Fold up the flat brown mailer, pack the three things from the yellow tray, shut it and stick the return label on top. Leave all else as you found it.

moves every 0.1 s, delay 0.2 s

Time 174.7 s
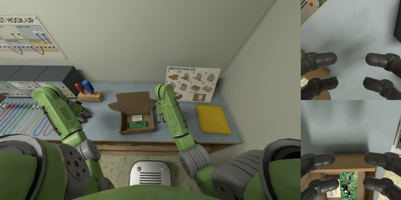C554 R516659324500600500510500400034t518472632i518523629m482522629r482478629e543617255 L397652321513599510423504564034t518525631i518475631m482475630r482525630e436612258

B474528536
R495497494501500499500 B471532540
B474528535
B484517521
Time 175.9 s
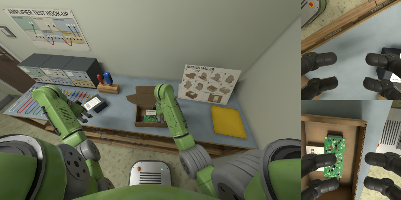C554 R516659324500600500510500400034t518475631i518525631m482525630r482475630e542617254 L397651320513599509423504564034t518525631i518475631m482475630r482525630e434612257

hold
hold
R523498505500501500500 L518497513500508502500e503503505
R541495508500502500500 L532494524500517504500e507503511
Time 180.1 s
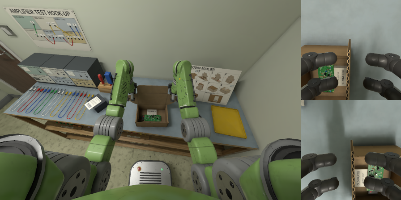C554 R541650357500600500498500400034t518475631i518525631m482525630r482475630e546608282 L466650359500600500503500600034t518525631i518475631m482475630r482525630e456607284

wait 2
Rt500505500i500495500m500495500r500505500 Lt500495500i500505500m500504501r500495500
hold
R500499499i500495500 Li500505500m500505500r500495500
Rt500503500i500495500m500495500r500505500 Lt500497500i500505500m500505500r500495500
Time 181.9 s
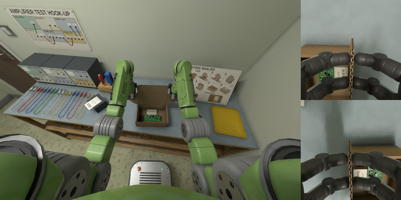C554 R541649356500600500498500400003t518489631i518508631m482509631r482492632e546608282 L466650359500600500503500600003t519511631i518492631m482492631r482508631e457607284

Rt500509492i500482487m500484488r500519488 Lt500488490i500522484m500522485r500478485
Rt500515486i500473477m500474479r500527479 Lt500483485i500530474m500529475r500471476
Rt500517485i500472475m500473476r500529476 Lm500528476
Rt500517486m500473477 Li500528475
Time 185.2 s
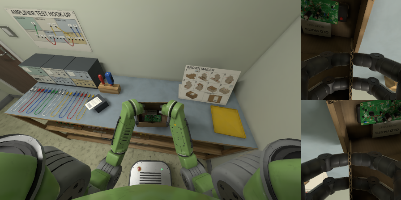C554 R529660335501585552401493514000t518493630i518506630m482507630r482493631e548643242 L478660337501585552401507491000t519507630i518493631m482493631r482507630e452643246

R500520491522500500500 L499523491522500499500
R499516494517500500500m500472476r500528477 L499519494517501499500
R500509497510500500500 L500511497509501500500
R500503499 L500505499503500500500
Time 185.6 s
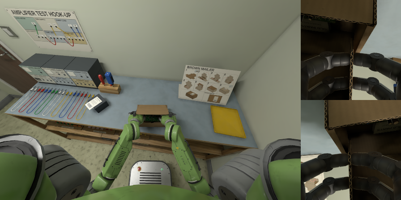C554 R529668332502565576401491511000t518493630i518506631m482507630r482493631e559644218 L478667333502564577401509494000t519507630i518493631m482493631r482507630e440644223

hold
Lt500484487i500529474m500528476
hold
L499502501
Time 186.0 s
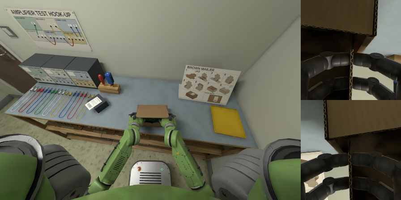C554 R529669331502560580401490510000t518493630i518506631m482507631r482493631e563642213 L478669332502560580401510495000t519507630i518493631m482493631r482507630e436643218

hold
R500500502
hold
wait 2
Rt500513490i500476481m500476481r500524482 Lt500487490i500525480m500524481r500476482
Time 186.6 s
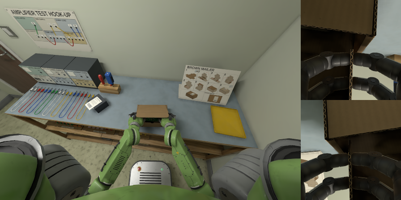C554 R529669331502560580401490510000t518493630i518506631m482507631r482493631e562643214 L478669332502560580401510495000t519507630i518493631m482493631r482507630e436643218

Rt500505497i500489494m500490494r500511495 Lt500495496i500511493m500510494r500489494
Rt500499500i500500501m500500501r500501500 Lt500501500i500501500m500501500r500499500
Rt500499500i500501500m500501500r500499500 Lt500501500i500499500m500499500r500501500
R499500501t500498500i500502500m500502500r500498500 Lt500502500i500498500m500498500r500502500
Rt500498499i500503499m500502499r500498499 Lt500502500i500497500m500498500r500502500
Rt500495499i500506499m500506499r500495499 Lt500505500i500493500m500494500r500505500
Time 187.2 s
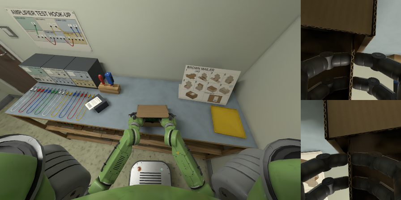C554 R529669331502560580401490510001t518490631i518507631m482508631r482491632e562643214 L478669333502560580401510495000t519509630i518493631m482492631r482508631e436643218

Rt500489500i500511500m500511500r500489499 Lt500511500i500489500m500488499r500510500
Rt500486500i500513500m500513500r500486499 Lt500514500i500487500m500487500r500513500
Rt500492500m500510500r500487499 Lt500509500i500490500m500490500
Rt500497500i500506500r500494500 Lt500503500m500495500
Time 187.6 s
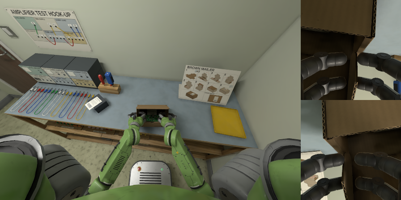C554 R528669331502560580401490510012t518485630i518513630m482513630r482486631e562643214 L478669332502560580401510495012t519515631i518487631m482487631r482513631e436643218

Rr500499500
Rr500502500
hold
hold
hold
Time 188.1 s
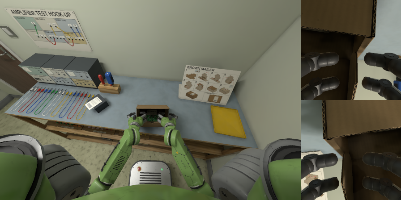C554 R528669331502560580401490510030t518477630i518523631m482523630r482476630e562643214 L478669333502560580401510495030t519523631i518477631m482477631r482523631e436643218

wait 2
R500499499 L500499499
R501496494500497496500 L498496494500503503500
R503491487500494493500 L496491487500506507500
R503483476500494493500 L496483476500506507500
R504478469499496494500 L495477470500504506500
R518481475496494492500 L481482476497506508500
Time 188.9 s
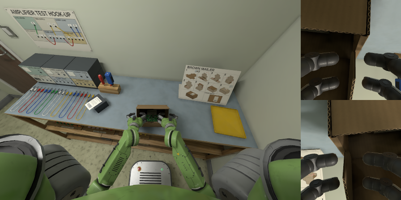C554 R529668329502560580400495506030t518477630i518523631m482523630r482477630e564642211 L477668330503561579400505499030t519523631i518477631m482477631r482523631e435642216

R535490486492491489500 L464490487493509512500
R546495493490489487500e458489473 L454495495491511514500e517496481
R545496494491489487500 L455495497491512513500
R530497496494492491500 L469497499494509508500
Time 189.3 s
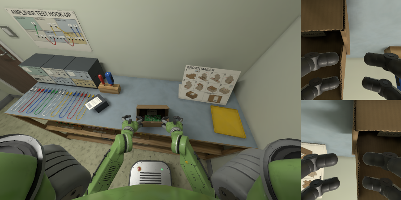C554 R536661320502565576400507497030t518477630i518523631m482523630r482477630e565637203 L469661321502564576401493509030t519523631i518477631m482477631r482523631e433638207

R513499499
L498500500
hold
Le498492499
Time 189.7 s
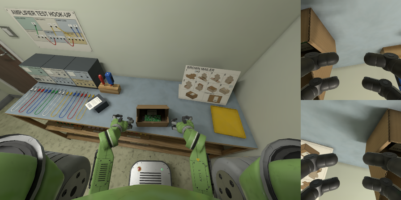C554 R549660318501571571403518484030t518477630i518523631m482523630r482477630e551635199 L457660320503571571404483521030t519523631i518477631m482477631r482523631e446638203

Re501501500 Le498492498
hold
hold
Lt499501501i500498501m500499501r500501501
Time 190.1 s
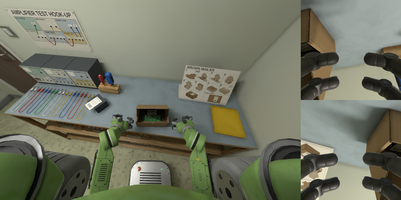C554 R549661317502571571403518484030t518477630i518523631m482523630r482477630e551636199 L457660320502571571404482521030t519523631i518477631m482477631r482523631e445637202

Lt499510509i500489509m500489509r500511509
Lt500526516i500471516m500471516r500529516
Lt500538515i500457514m500457514r500543514
Lt500535508i500461507m500461507r500539507
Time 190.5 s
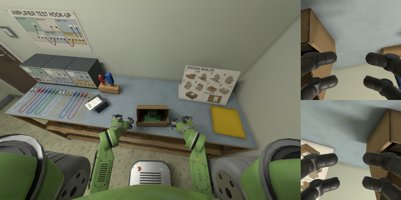C554 R549661318502571571403518485030t518477630i518523631m482523630r482477630e551636199 L457661320502571571404482521042t518529636i518471636m482471636r482529637e445636202

Lt500524500i500476500m500475500r500524500
Lt500513498i500490499m500490499
hold
hold
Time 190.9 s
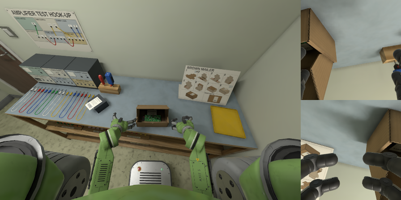C554 R549661318502571571403518485030t518477630i518523631m482523630r482477630e551636199 L457661320502571571404482521126t518570648i518428647m482427647r482573647e445636202

hold
R506501522t500495500i500505500m500505500r500495500 L498486515495509510500t500491500i500505500m500505500r500495500
R512502544t500490502i500511503m500511503r500490503 L497470529490519519500t500487500i500511500m500511500r500490500
R514503558t500487507i500516510m500516510r500485510 L497461538487525522500t500488500i500511500m500511500r500489500
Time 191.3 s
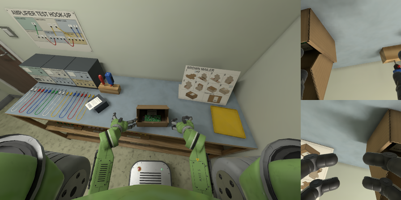C554 R549661318502571571403518485030t518477630i518523631m482523630r482477630e551636199 L457661320502571571404482521126t518574646i518426647m482426647r482574647e445636202

R512505559498499500500t500485514i500516514m500515514r500485514 L499461539487526520500t500492499i500510499m500510499r500490499
R506506558491496501500t500490512m500511511r500489511 L502460537487527519500t500500501i500505501m500505501r500495501
R500505557485493502500 L507459533487528518500t500488502i500523502m500523502r500477502
R493505555481492504500 L516458528488529517500t500503500i500502500m500502500r500499500
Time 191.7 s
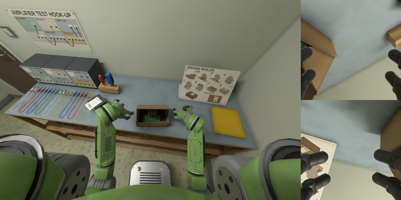C554 R554663340501572569403517483064t518460641i518541642m482540642r482460642e548643221 L456646334502582557426462556104t518559646i518439647m482440647r482560647e450640231

R487506554480491504500 L524461523488529516500t500501499
R480508551480491505500 L534467517488530514500t500498499i500503499m500503499r500497499
R475510548480491505500t500499500 L542475512488529512500t500499500i500495499m500495499r500504499
R467514540480490505500 L547484506490526510500
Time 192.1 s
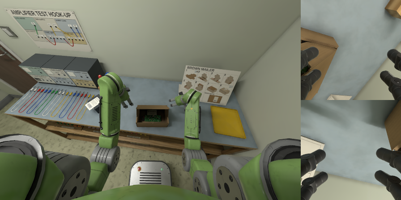C554 R550666363490588547405506468069t518458645i518543645m482543645r482457645e551642258 L463630345501591541465462586098t518559647i518445648m482445648r482555648e453625259

R459516529480490505500 L549492502493521507500t500503499
R451517513481490506500 L551497498496512503500
R447517502482491506500 L551498497
R446519494488494504500 L551499496
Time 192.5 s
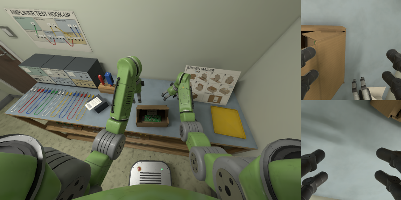C554 R535673377478596518411488457070t518457645i518543645m482543645r482457645e549628287 L482625347500596528501472596099t518558647i518442647m482443647r482557647e460609268

R450518492494497502500 L547500497
R467513493498499501500 L530500497
hold
hold
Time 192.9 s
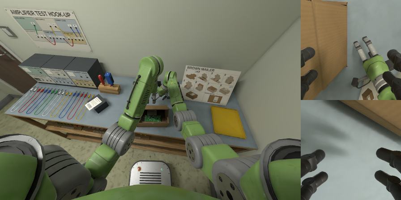C554 R515680375473596501415476452070t518457645i518543645m482543645r482457645e542620298 L502625346500596527502473596100t518558646i518442647m482442647r482557647e469606272

R500500498 L499500499500501500500
hold
hold
hold
